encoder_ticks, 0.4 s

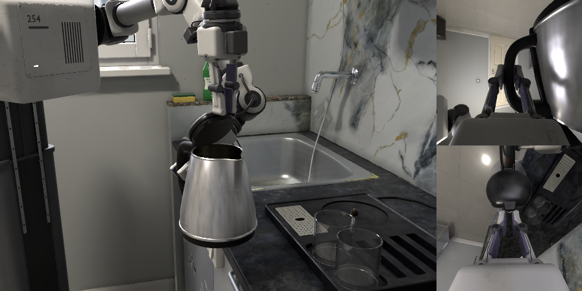R joints 126 -16 60 12 -63 27, 683 -93 338, 1 3 -100, 33 94 3, 11. L joints 107 -15 75 -114 68 31, 547 -42 178, -33 -75 -57, 91 -42 2, 20. Torso joints 790. Camera 1056 -725 470, -50 82 -27, 85 52 -1
3476,1871,2735,2181,1329,2355,11,3261,1877,2900,753,2827,2400,20,790

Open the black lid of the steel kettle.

3476,1872,2737,2179,1338,2355,14,3255,1878,2884,754,2825,2396,0,790
